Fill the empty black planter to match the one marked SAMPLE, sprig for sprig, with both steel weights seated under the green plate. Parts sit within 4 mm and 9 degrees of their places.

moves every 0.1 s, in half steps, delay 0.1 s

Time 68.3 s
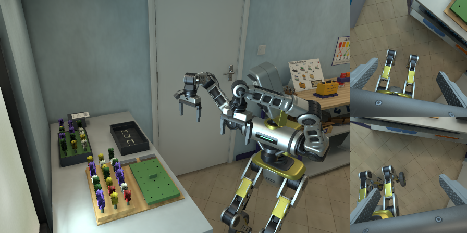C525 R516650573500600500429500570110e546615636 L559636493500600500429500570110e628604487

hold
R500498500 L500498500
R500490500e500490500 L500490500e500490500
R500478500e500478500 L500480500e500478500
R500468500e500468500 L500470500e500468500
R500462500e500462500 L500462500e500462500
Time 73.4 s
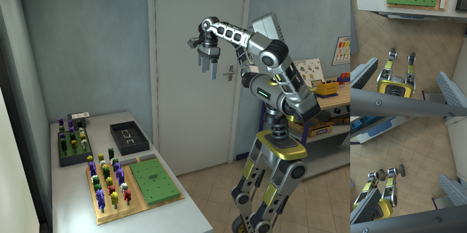C525 R540594634500600500478500598110e595561670 L533581543500600500478500597110e589549500

R500500500 B500500418
B500500417
B500500417
B500500418
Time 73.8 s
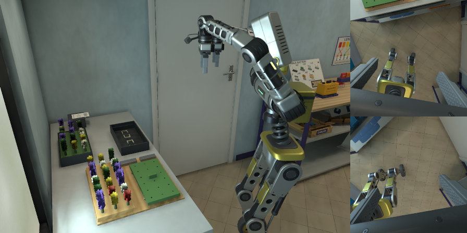C525 R561594655500600500503500600110e623561676 L531581569500600500503500600110e575549513

B500500420
B500500421
B500500424
B500500427
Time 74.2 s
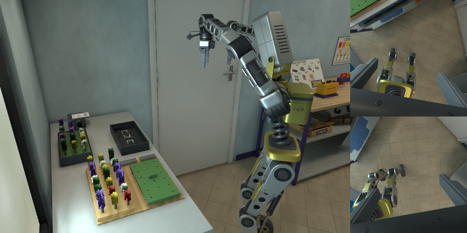C525 R586594670500600500528500596110e652561675 L536581593500600500528500596110e564549528

B500500430
B500500434
B500500439
B500500444
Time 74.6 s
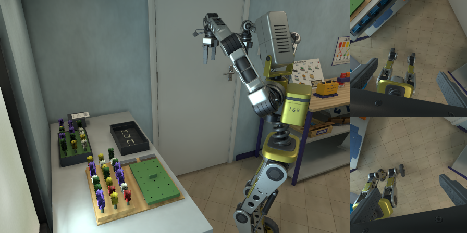C525 R609594677499600500547500588110e675561668 L545581613500600500547500588110e558549544

B500500449
B500500455
B500500461
B500500467
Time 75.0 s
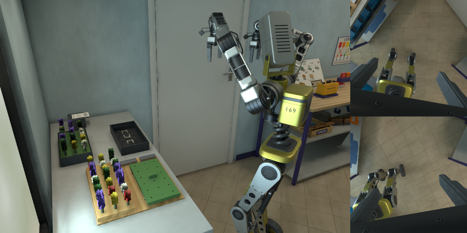C525 R627594679500600500560500580110e691561659 L553581626500600500560500580110e556549556

R497500499 B500500473
B500500480
L497500499 B500500488
R498500501 B500500495
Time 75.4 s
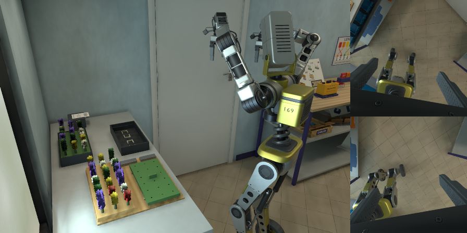C525 R635594679500600500566500575110e699560654 L558581631500600500566500575110e556549562

B503500500
B512500505
B522500509
B532500512
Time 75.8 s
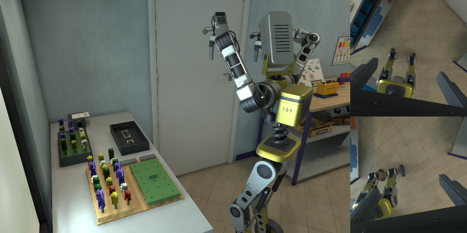C525 R633594681499600500565500576110e698560655 L556581632500600500565500576110e554548564

B541500515
L498500501 B549501518
B555501520
B560501522
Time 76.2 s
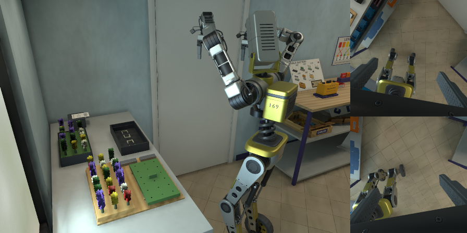C525 R612594694500600500562500579110e680560669 L537581641500600500562500579110e541548571

B564501524
R498500501 B566502526
B567502526
B566502525
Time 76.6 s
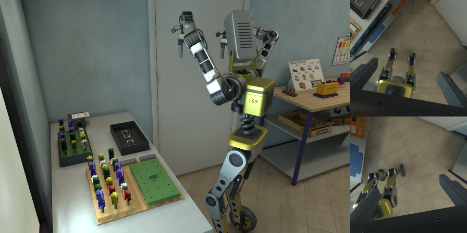C525 R580594710500600500555500583110e651560690 L509581652500600500555500583110e519548582

B564501524
B560501523
B555501521
B549501518
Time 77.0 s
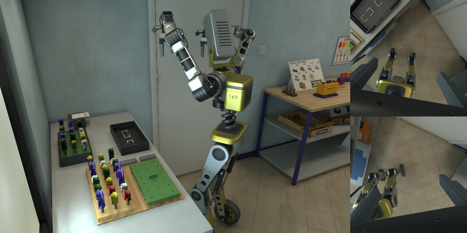C525 R547595724500600500549500587110e619560709 L481581661500600500549500587110e496548592

R504500499 B541501516
R504500499 B533501513
B523500509
B514500505
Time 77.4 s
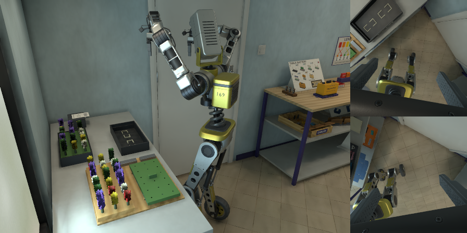C525 R527595730500600500545500589110e597560721 L464581665500600500545500589110e480549597

hold
hold
L490512465499492504460
L475528432501484508460
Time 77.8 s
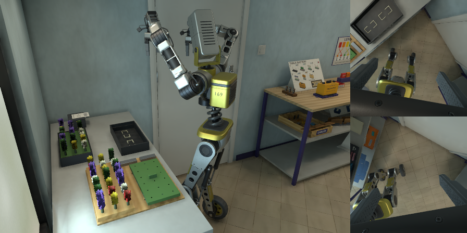C525 R525594731500600500545500589110e593560723 L462581664500600500544500590110e477549598

L467536414501480510460e473494401
L466536410499480511470
L468534412499480511500
L468536412499478511500e485512410
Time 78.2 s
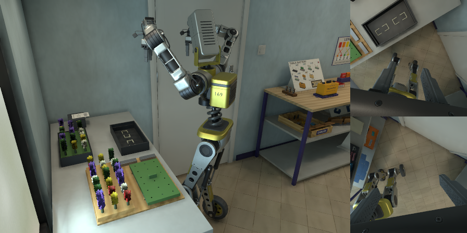C525 R524594731500600500545500589110e593560723 L454589645492600500530503595048e472547578

L468536410499478511500e481522412
L468536410499478511500e488524415
L468536412499478511500
L468536412499480511500e490540419
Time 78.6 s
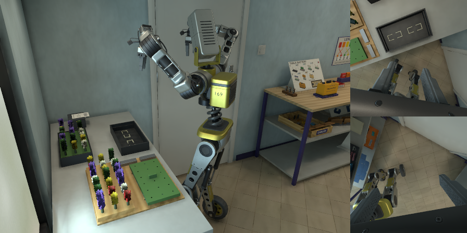C525 R524594731500600500545500589110e593560723 L447597626483599498513504599048e469551559

L468536410499480511500
L466538410499478511500e493552424
L468536410499478511500e494560426
L468536410499478511500e504560429
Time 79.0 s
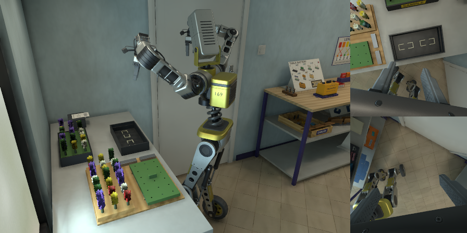C525 R524594731500600500545500589110e593560723 L439606606476597495497504600048e467561541

L468538410499478511500e505566433
L468536410499480511500e506576437
L468536410499480511500
L469536409498478511500
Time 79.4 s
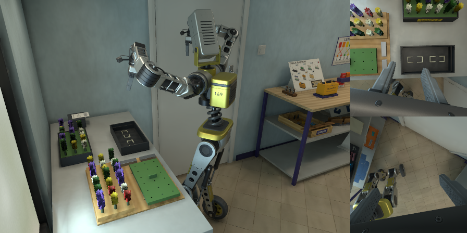C525 R524595731500600500545500589110e593560723 L432614586469595491480503598048e468577525

L469536409498478511500
L468534412499480511500
L471532421499482509500
L478526436498484507500
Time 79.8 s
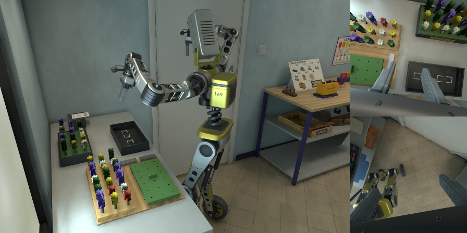C525 R524594731500600500545500589110e593560723 L425622566463592486465500594048e473594514

L487514462497490505500
hold
hold
hold
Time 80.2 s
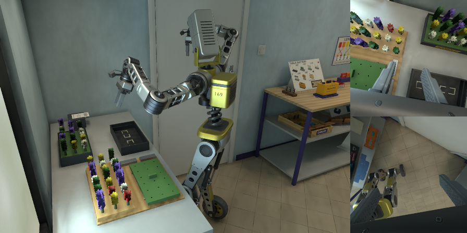C525 R525594731500600500545500589110e593560723 L423625559462591483459500591048e476602510

hold
hold
L498500501
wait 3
L508536493506502492500
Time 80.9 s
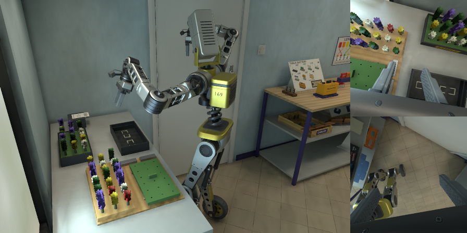C525 R524594731500600500545500589110e593560723 L422625560462591482459500591048e476602510

L516574486509502482500
L523596482511502475500
L526602483511502475500e534546482
L526606483513502475500e539534483
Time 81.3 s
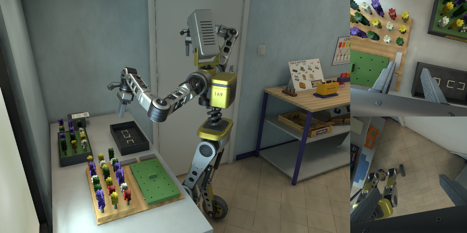C525 R524594731500600500545500589110e593560723 L426641557475596489461500592048e480610508

L525604481512502473500
L524604483512502473500
L521606487511502475500
L517608488507502483500e511494494
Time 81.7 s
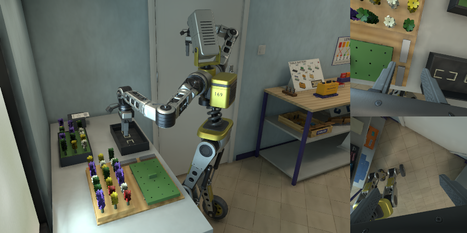C525 R525594731500600500545500589110e593561723 L432664553494600498462500593048e487616505

L511606490e499482498
L504606494e484476503
L501602497e472480510
L500584500
